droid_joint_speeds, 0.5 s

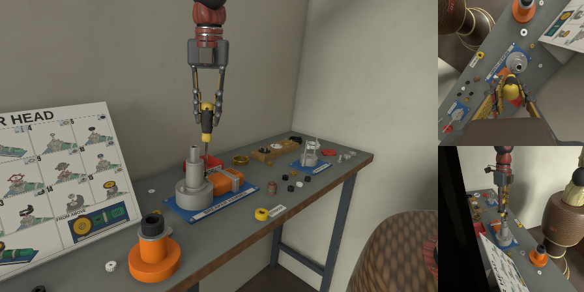R joints 15 10 28 88 0 55 -132, 585 -148 236, 0 0 -100, 89 45 0, 31. Torso joints 262. Camera 212 401 411, 49 -80 -36, -85 -53 3

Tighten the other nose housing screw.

[-0.01, 0.01, 0.01, 0.00, 0.00, -0.02, 1.92, 0.84, 0.000]
